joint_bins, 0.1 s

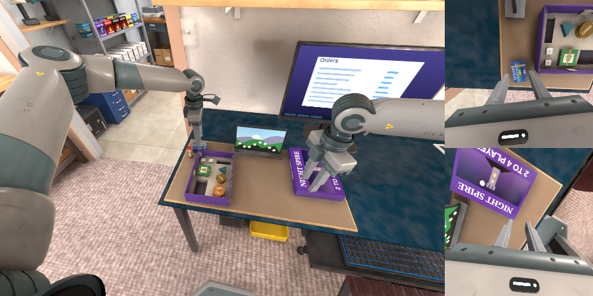R joints 101 44 -104 123 -86 81 -34, 504 -198 117, 0 0 -100, -93 -36 0, 36. L joints 101 33 -116 85 102 -71 -29, 683 229 74, 0 -1 -100, -98 -22 0, 54. Torso joints 609. Base. Camera 136 16 587, 70 14 -70, 19 -98 0

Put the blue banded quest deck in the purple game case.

128 128 128 128 128 128 128 72 126 128 128 128 127 129 129 108 128 128 128 128
